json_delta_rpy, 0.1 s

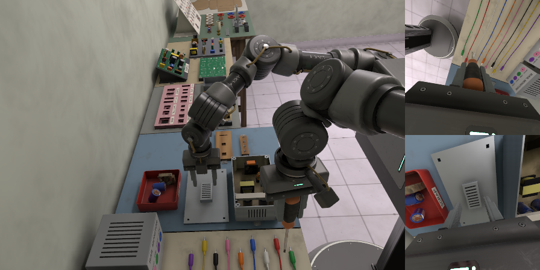R 619 -63 67, 0 0 -100, -100 -2 0, 52. L 420 224 271, 0 0 -100, 98 18 0, 29. Camera 528 615 782, 9 -79 -61, -99 -4 -10

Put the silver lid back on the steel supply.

{"right": {"position": {"x": 0.0, "y": 0.0, "z": -7.0}}, "left": {"grip": 0.00}}
